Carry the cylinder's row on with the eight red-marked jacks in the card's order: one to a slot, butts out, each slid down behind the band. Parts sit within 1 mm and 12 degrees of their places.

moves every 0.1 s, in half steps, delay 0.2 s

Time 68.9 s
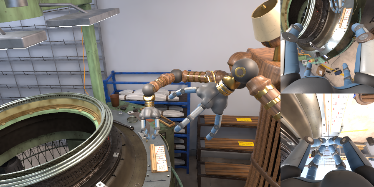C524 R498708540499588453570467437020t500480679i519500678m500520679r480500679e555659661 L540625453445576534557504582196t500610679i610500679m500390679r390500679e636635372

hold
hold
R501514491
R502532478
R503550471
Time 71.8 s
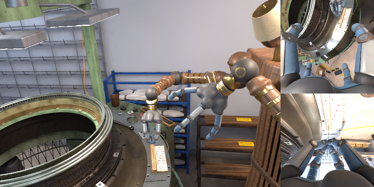C524 R499709532492586449563465431001t500490680i512500680m500511680r487500680e554662660 L540625453445576534557504582196t500610679i610500679m500390679r390500679e637635372

R490486506489530509500r506501496
R486486508489530509500i495500497
R484488509489532509500m499493496
R482490509489532511500t500504497
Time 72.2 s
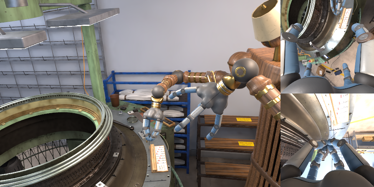C524 R496705534474580446547462421001t500490680i512501680m500511680r488500680e559663666 L540624453445576534557504582196t500610679i610500679m500390679r390500679e636635372

R482492508491532510500e504520500
R482494508491532510500e499518492
R479496507493534509500
R479496507492534508500i495501497
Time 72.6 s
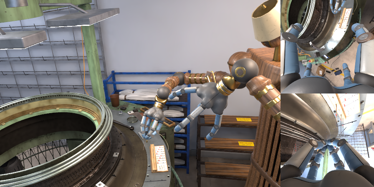C524 R491703535455573448530458414001t500490679i512500679m500511680r487500679e561667668 L540624453445576534557504582196t500610679i610500679m500390679r390500679e636635372

R477496507492534508500r506501497
R477498507494534507500
R479498507494534507500t500504498
R481500506494534507500
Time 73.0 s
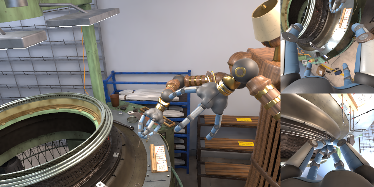C524 R485702537439567458510454412001t500490679i512501679m500511680r487500679e560673664 L540624453445576534557504582196t500610679i610500679m500390679r390500679e636635372

R483502505494534507500m498494496e480520461
R484502502496534506500i495500497
R486502502495534504500
R487502501495534504500
